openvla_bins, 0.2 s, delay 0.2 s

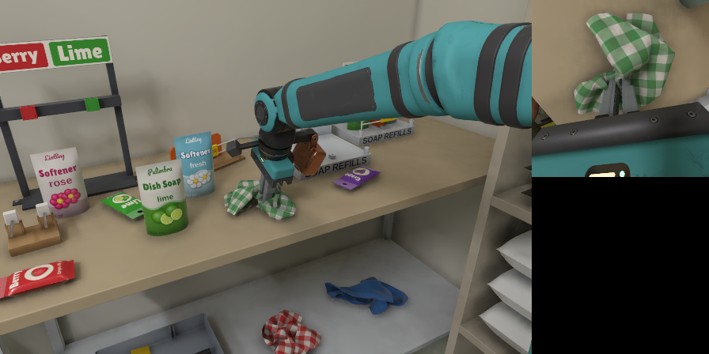R 0 39 905, -13 75 65, -42 -64 65, 7. Base. Camera 457, -2 -90 -43

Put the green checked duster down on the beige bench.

128 128 128 128 128 128 72 128 128 128
